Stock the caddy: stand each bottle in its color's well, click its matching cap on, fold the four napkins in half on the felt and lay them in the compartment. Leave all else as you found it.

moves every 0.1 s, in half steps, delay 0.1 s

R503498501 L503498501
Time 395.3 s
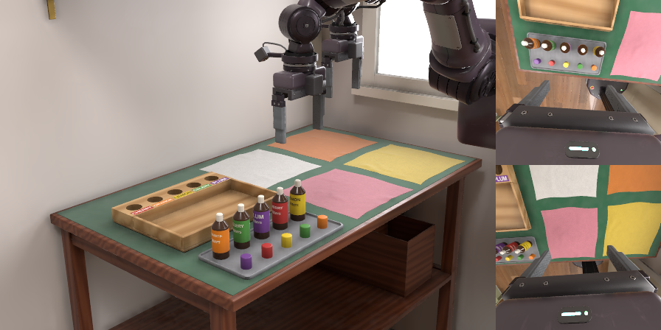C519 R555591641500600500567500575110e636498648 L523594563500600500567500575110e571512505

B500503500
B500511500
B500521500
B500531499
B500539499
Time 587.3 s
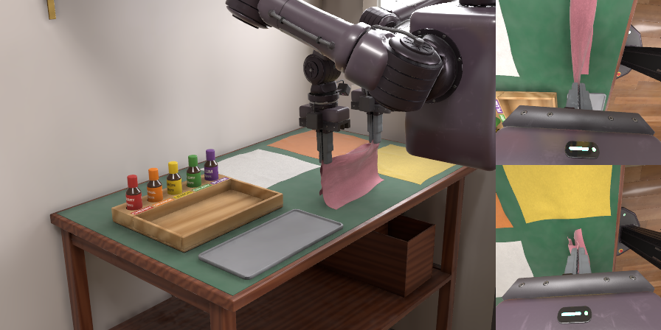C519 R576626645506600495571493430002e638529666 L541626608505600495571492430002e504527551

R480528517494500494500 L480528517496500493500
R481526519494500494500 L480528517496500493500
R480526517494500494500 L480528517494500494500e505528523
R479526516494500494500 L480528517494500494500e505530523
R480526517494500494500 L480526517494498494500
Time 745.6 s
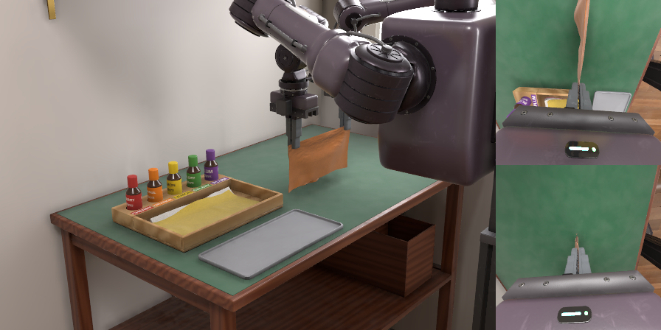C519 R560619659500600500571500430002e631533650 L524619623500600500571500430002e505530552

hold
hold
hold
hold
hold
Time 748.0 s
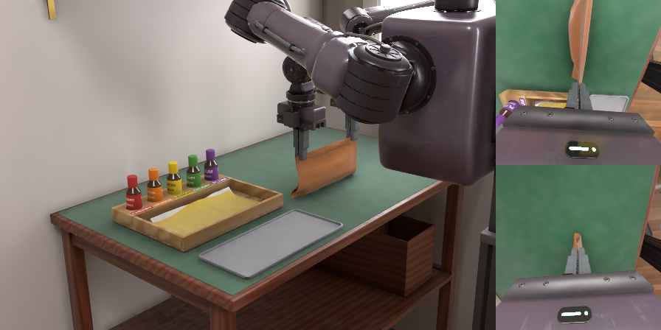C519 R565627654500600500571500430002e636537650 L529627618500600500572500430002e503533552

R519522481 L518524479
R519522481 L516522480
R517522482 L516522480
R517522482 L516522480
R517522482 L516522480
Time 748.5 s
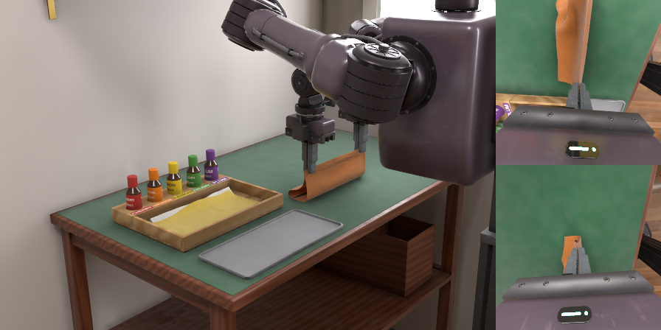C519 R570633650500600500571500430002e639540650 L534633613500600500572500430002e501537552

R519522481 L518522479
R519522481 L516522480
R518520479 L516520480
R519520481 L518520479
R519520481 L518520479
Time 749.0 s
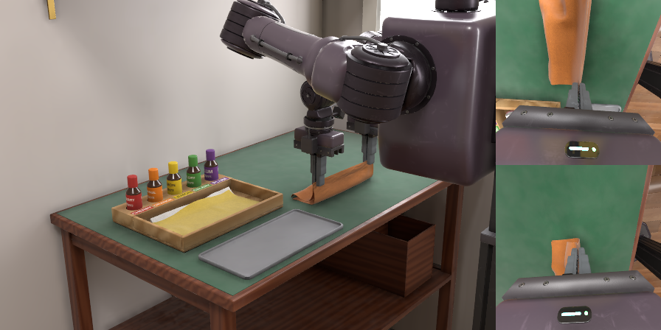C519 R574640645500600500571500430002e643544650 L539640609500600500572500430002e500541552

R519520481 L516520480
R519520481 L517522478e502508503
R518520479 L518522479
R519520481 L516520480
R515516483 L514516481
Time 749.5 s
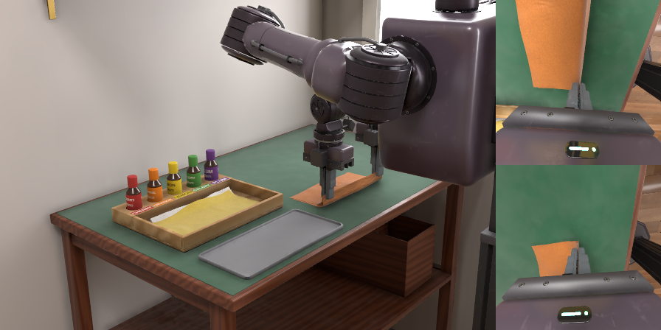C519 R579646640500600500571500430002e646547649 L544646604500600500572500430002e500544553

R512514485 L512512485
R510510489 L509510487
R507506493 L506508491
hold
R501500497500500500522 L500500496500500500522
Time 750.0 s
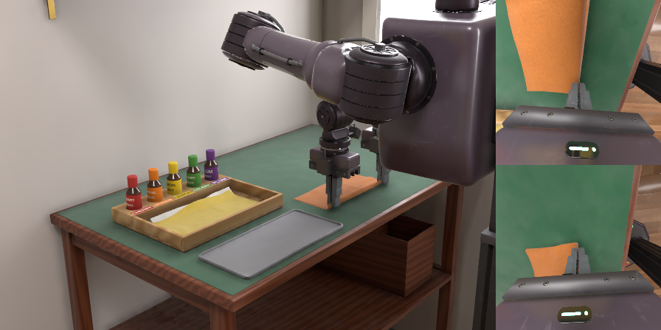C519 R581649638500600500571500430002e647548649 L546649602500600500572500430002e501545553

R501498497 L498498497
hold
hold
hold
hold
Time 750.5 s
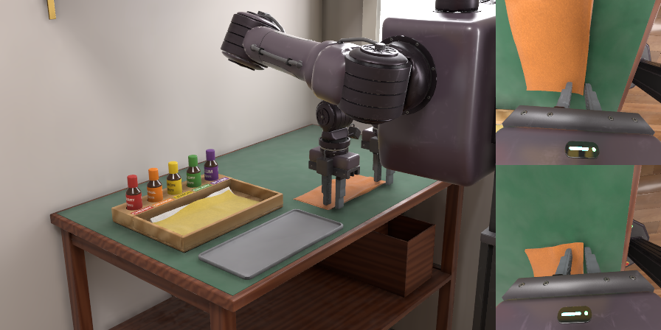C519 R582649638500600500571500430024e647548649 L546649601500600500572500430024e500545553

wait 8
R501498497500500500492 L501498497500500500492
hold
hold
hold
hold
hold
R501498497500500500484 L501500497500500500484
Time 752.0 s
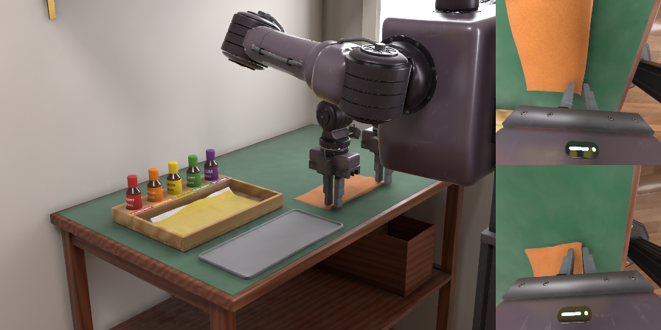C519 R582649638500600500571500430016e647548649 L546649601500600500572500430016e500545553

hold
hold
hold
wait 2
R493490504 L493488504
R486478511 L486478511
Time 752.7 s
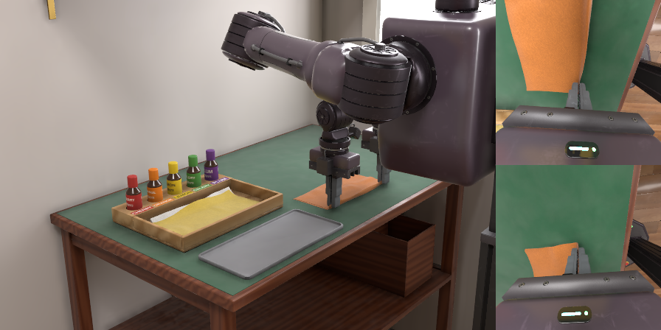C519 R582648638500600500571500430002e647548649 L546648602500600500571500430002e500545553

R480468517 L481470515
R477462519 L479462518
R475458523 L475456523
R474454526 L473456524
R473452524 L473454524
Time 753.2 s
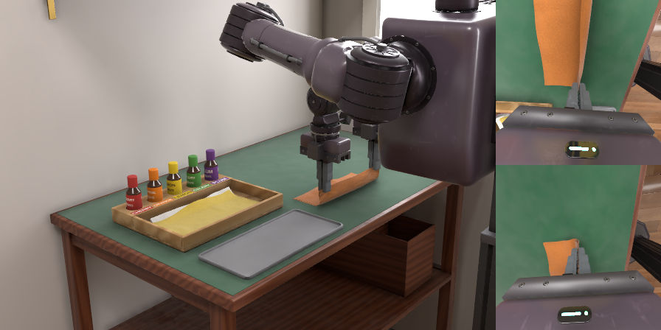C519 R575639644500600500571500430002e644544649 L540639608500600500572500430002e500539552

R470452524 L473452524e509470499
R472452523 L471452521
R472452520 L470452519
R470450517e471468499 L471452518
R470448517e467460497 L472450516e514466496
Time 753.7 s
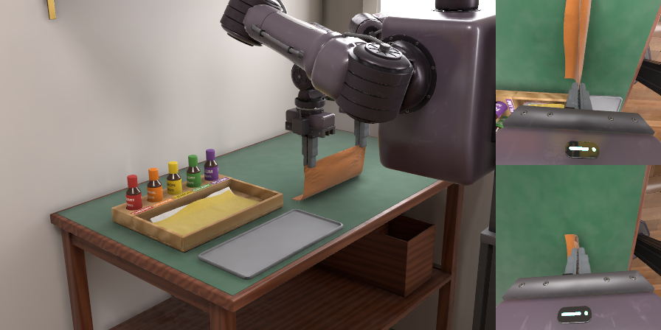C519 R567626651500600500571500430002e638537650 L531626615500600500571500430002e501532550

R472448516e466458495 L471448514e520456494
R470450512e465460494 L470450512e516464495
R462458503e459468495 L463458505
R454470494e449470495 L454468494
R448482481e442468492 L449482483
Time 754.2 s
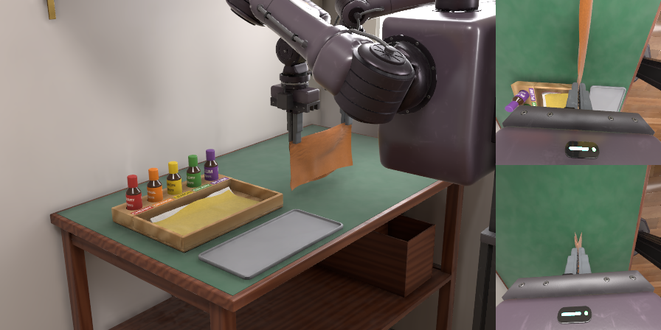C519 R558613654500600500571500430002e628527648 L522613618500600500571500430002e503523547

R447494472e442476492 L447494472
R446498471 L446498468
R448500471 L447500470
R448500471 L450500470
R448500471 L449500468
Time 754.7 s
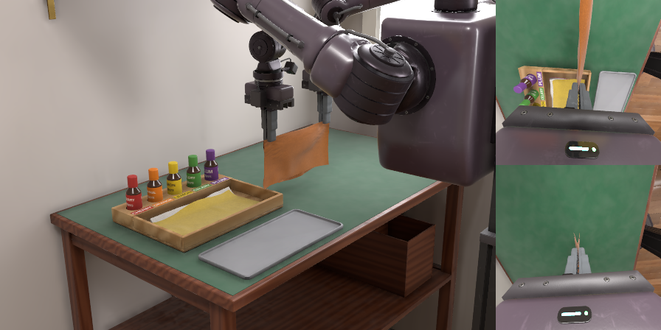C519 R542612648500600500571500430002e613523646 L507612611500600500572500430002e495522539

R447500470 L447500470
R445498469 L447500470
R445498469 L447500470
R447500470500498500500 L447500470501498502500e485498476
R448500471 L447500470e487496475
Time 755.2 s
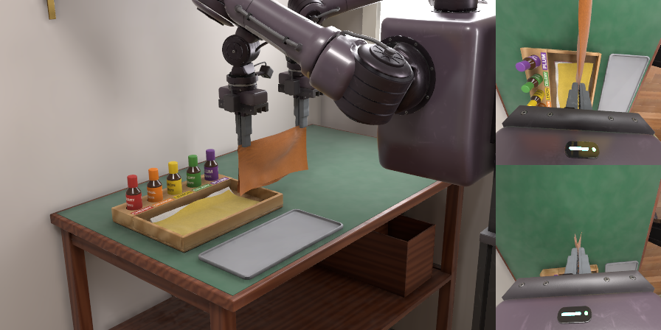C519 R527612640500600500572500430002e598523642 L492612604500600500572500430002e489521530

R448498471 L449498468
R448500471 L449498468
R448500471 L447500470
R448500471 L448500471
R448500471 L448500471500498500500
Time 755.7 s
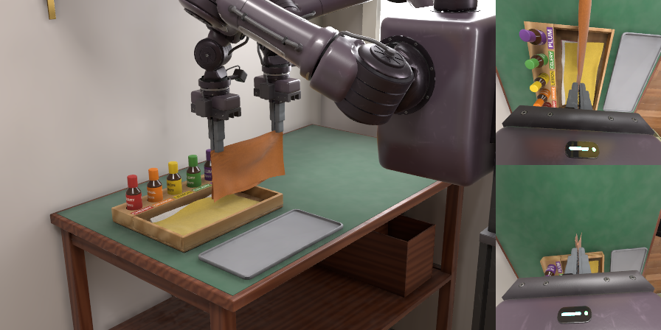C519 R512613633501600500572499430002e583524635 L477613596500600500572500431002e485521523

R448500471 L448500471
R448500471501498502500 L447500470
R448500471 L450500470
R448498471 L450500470
R448500471 L448498471
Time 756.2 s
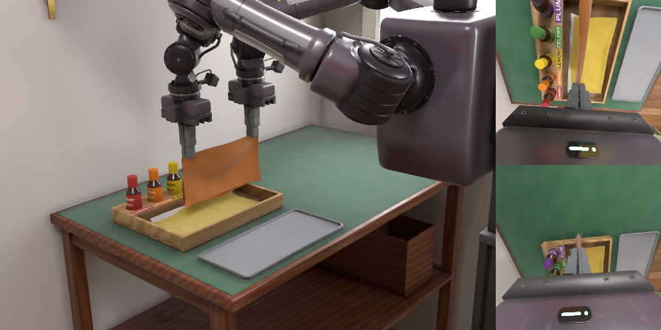C519 R497613625500600500572500431002e569527624 L462613588500600500573500431002e482522517

R450500473 L450498473
R457500477 L459500476
R468500483 L468500480
R478498488 L477498486
R487498491 L487498491
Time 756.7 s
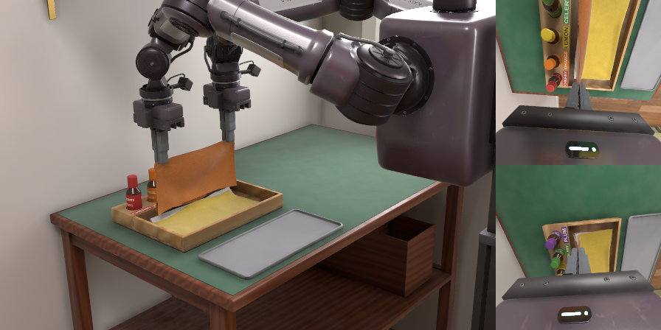C519 R484613618500600500572500431002e558531612 L449613581500600501573500431002e481523514

R498498497 L495498496
R503498498
L504498500500498500500
hold
hold
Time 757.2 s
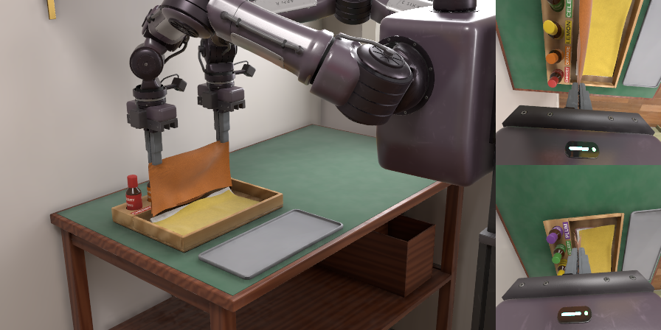C519 R482613618500600500573500431002e557532610 L448613581500600500573500432002e481524514

hold
hold
R507500500
R510500501 L506498501
R508500502
R507500500 L506498501
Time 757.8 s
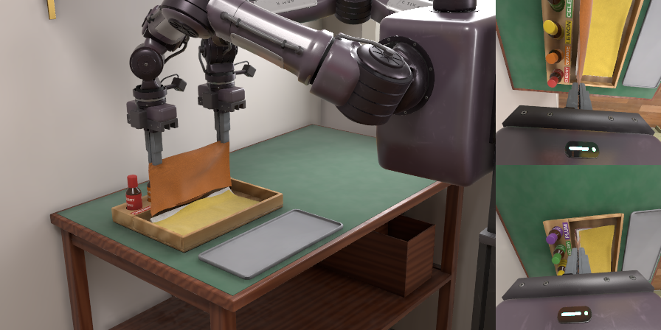C519 R483613618500600500572500431002e558531611 L448613581500600500573500432002e481524514

hold
hold
hold
hold
hold
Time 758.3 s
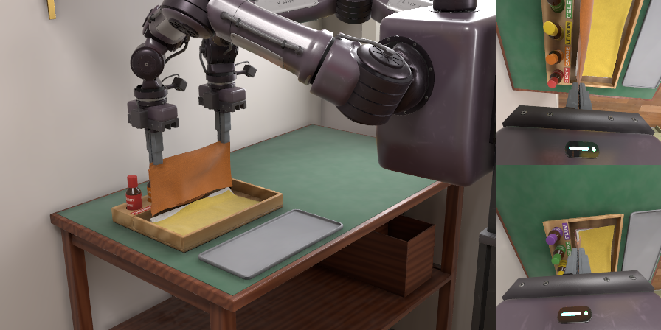C519 R483613618500600500572500431002e558531611 L448613581500600500573500432002e481524514

hold
hold
hold
R502502503500498500500 L502504499
R499508506 L502510499
R498514504 L502516499498500501500
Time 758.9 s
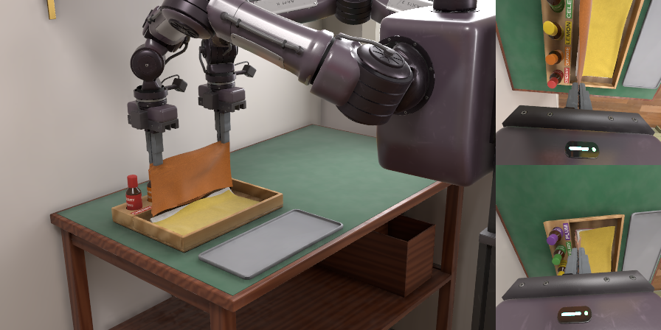C519 R482614619500600500573500432002e557532610 L448615581500600500573500432002e480524515

R500518504 L505518497
R508518497 L512516492
R517516489 L517514486
R523514483 L519512485
R524512482 L519512485
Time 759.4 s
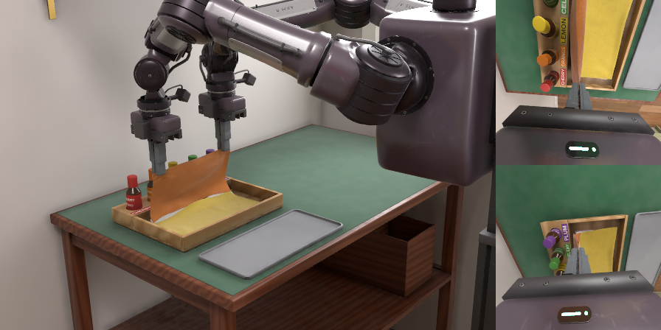C519 R484619617500600500573500432002e558534613 L451619579500600500573500432002e479526512

R523514483 L519516485
R519516485 L517518486
R519518485 L516518488
R519518485 L516516488e490522492
R519518485 L517516486
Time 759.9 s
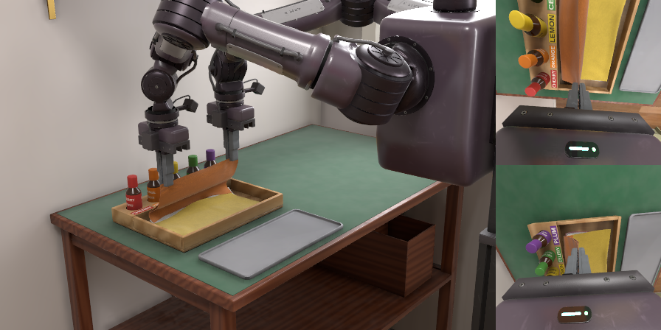C519 R488624613500600500573500432002e561534618 L455624575500600500573500432002e477529508

R519518485 L516518485
R519518485 L517518486
R517518486 L516516488
R519518488 L516516488
R520518487 L517518486
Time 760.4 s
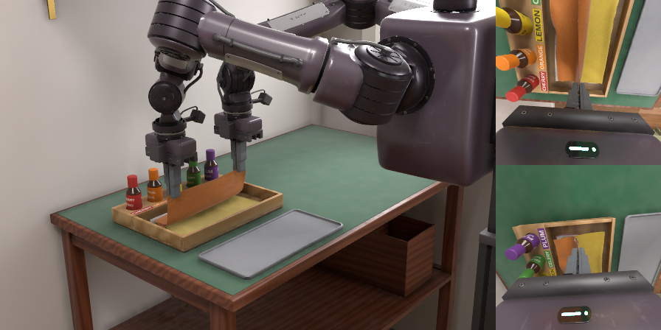C519 R493630609500600500573500432002e563536621 L458630571500600500573500432002e475532504

R517518486 L517518486
R517518486 L517516486
R517518486 L516516488
R517518486 L516518488
R517518486 L516518488e494522494
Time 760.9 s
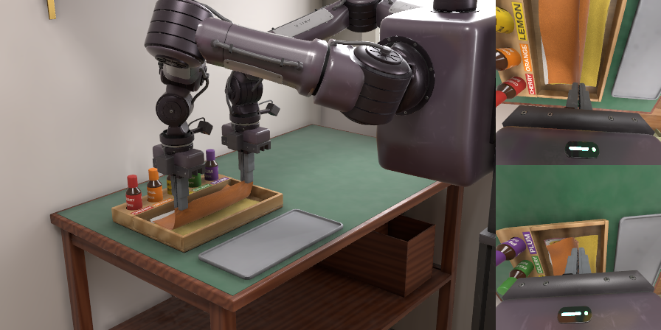C519 R497635605500600500573500432002e564539624 L462635568500600500573500432002e474534501

R517518486 L516518485e493526493
R517518486 L516518485
R517518486 L516516488
R516516488 L513514491
R512512492 L512512492
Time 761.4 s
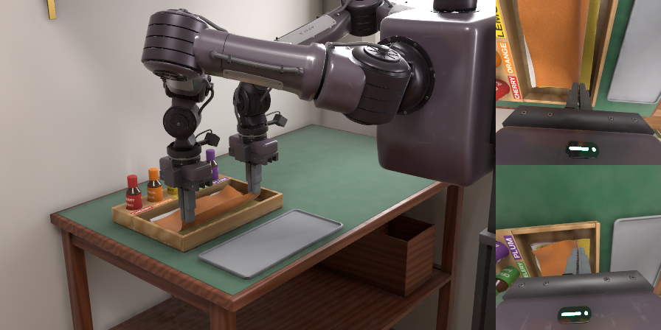C519 R501640601500600500573500432002e565541625 L466640564500600500573500432002e473538498

R508508495 L508508495
R507506496 L507506496
hold
R504500500
hold
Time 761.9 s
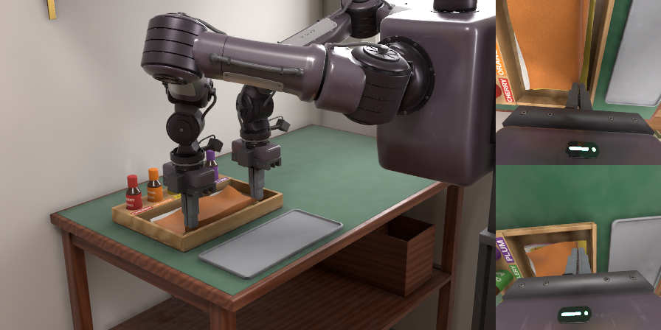C519 R502642601500600500573500432002e565542626 L467642563500600500573500432002e473539497

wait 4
R500498500
hold
hold
hold
R504498500500498500515 L502498499500500500515
hold
R503498501
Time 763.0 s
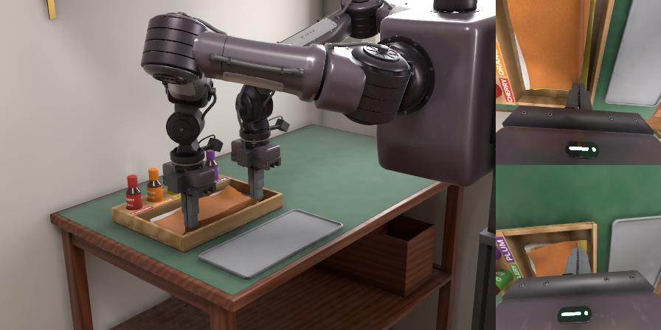C519 R501642601500600500574500432002e565542626 L467642563500600500573500432002e473539497

hold
hold
hold
hold
hold
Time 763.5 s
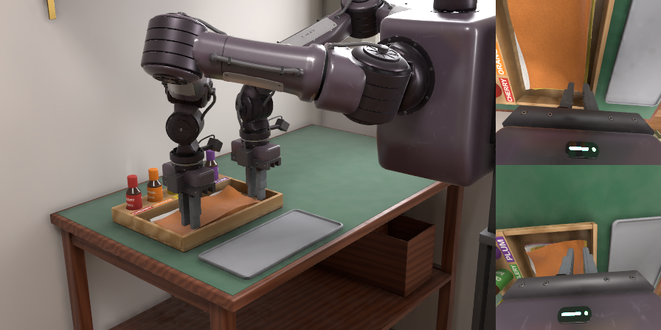C519 R501642601500600500574500432017e565542626 L467642563500600500573500432017e473539497

hold
R503490498 L504490500
R503482498500500500509 L506482498500500500509
R506474498 L507474496
R508470497500502500517 L507468496500500500517
R510464496 L506462498
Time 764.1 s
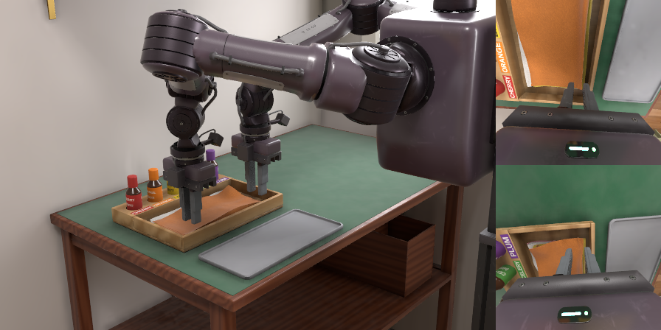C519 R502637600500600500573500432034e566539626 L467637563500600500573500432028e473537495

R507462496500500500504 L507462496498502501510
R503468498 L505468497
R504478500 L503478501500500500500
R503488501
L502496499
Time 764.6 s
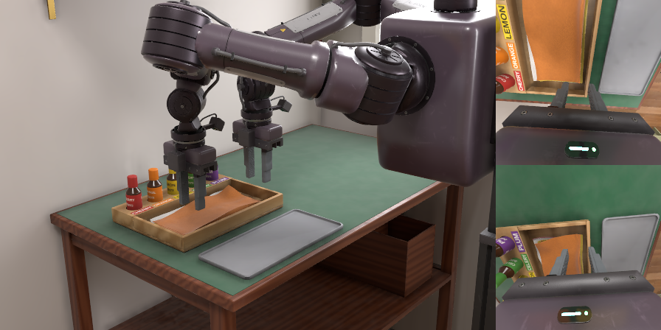C519 R502630600500600500573500432038e567535626 L468630562500600500573500431038e474534493

hold
hold
hold
R514498508 L508494495500500500503
R526498519498500501504 L513490487500500500504
R536498527 L519488481
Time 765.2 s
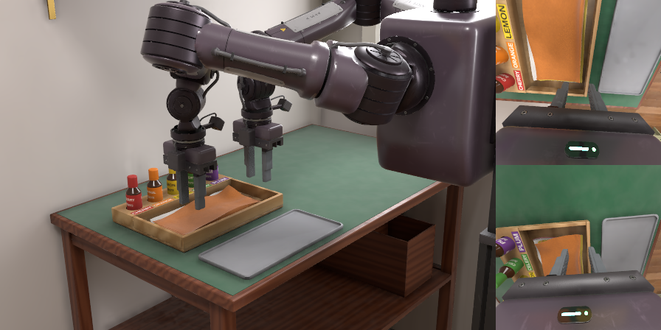C519 R504630601500600500573500432038e570535629 L469630561500600500573500431038e474534492

R544498531500500500507 L521486477500500500508
R548498538 L522482474e505490478
R551496539500502500503 L522480472500500500511
R554496539 L524482471500502500500
R553498542500502500503e550490530 L524482471500502500514
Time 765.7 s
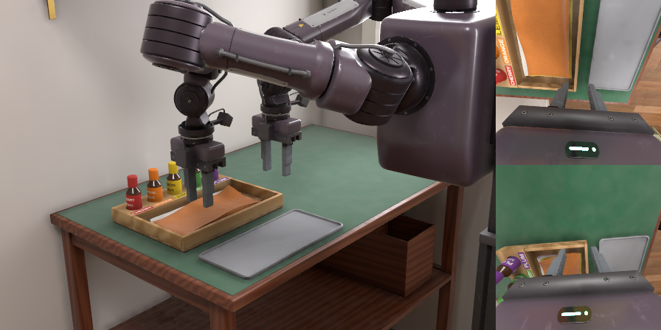C519 R516630611500600500573500431048e582533638 L474625554500600500573500431038e475533483

R553498542 L524482471
R552498540500500500503 L524482471
R552498540 L524482471
R552498540500502500503 L526482469500500500506
R552498540 L525482472
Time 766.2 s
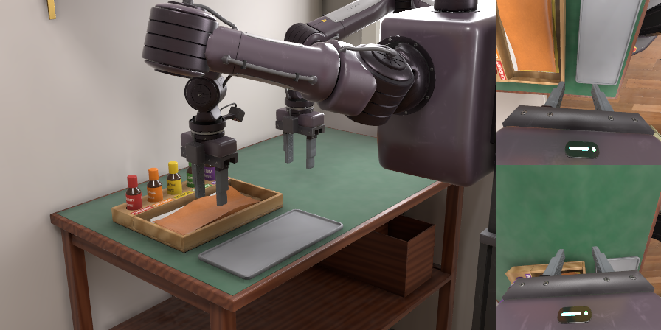C519 R530629622500600500572500431057e597532646 L480621546500600500572500431057e477533473

R551498539 L524482471497502499500
R545498533 L520484475e506494484
R536498527500500500503 L516488480e508490486
R527498521 L512490485500500500500e505496490
R519498511 L510492489500500500503e503498493
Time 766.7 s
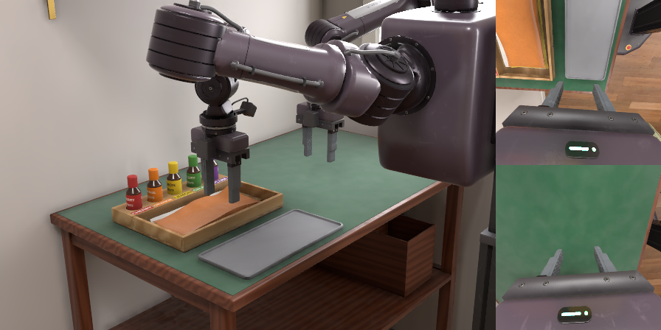C519 R542629632499600500572500430060e610532649 L485617539500600500571500430058e480533468

R510498505 L506496494
hold
hold
hold
hold
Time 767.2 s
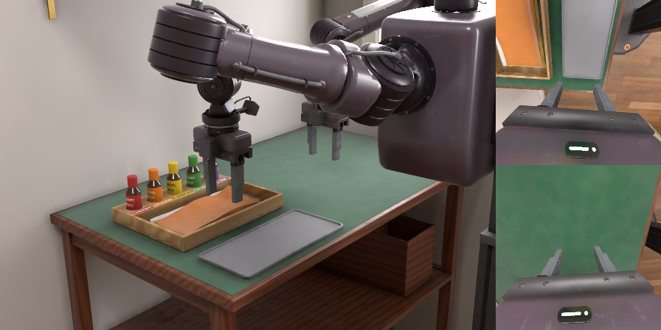C519 R543629633500600500572500430060e611532649 L486616538500600500571500430061e480533467

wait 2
R487504501494502506500
R470510505488502510500
R456514509485500514500
R444516509480500517500
R437518509478500521500
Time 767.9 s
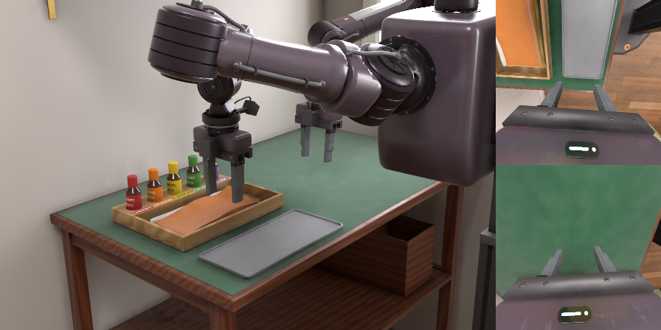C519 R535631634491599490571499430060e610537650 L486616539500600500571500430061e480533467

R434518511476500522500
R434518511475500523500
R434516509475500523500
R443514508480500520500
R453510508485500517500
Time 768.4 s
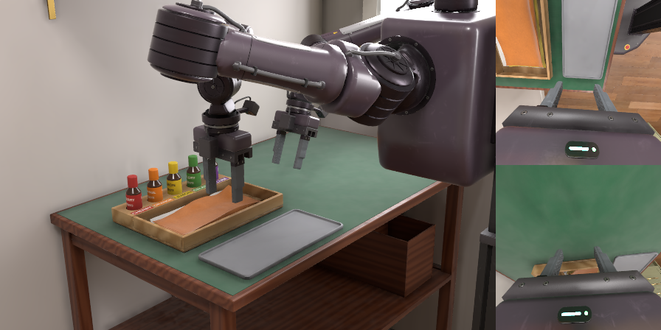C519 R517637637472590468572497430060e607547651 L486616539500600500571500430061e480533467

R467506504489500512500
R479504501491502508500
R491502501
hold
hold
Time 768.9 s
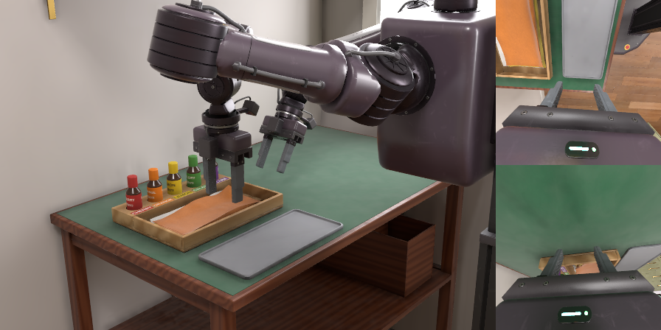C519 R510639639465585461571497430060e605550651 L486616538500600500571500430061e480533467

R502498499
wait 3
R513492499502500499500
R528486499505500497500
R542478499507500493500e520472502
R551474498511498491500
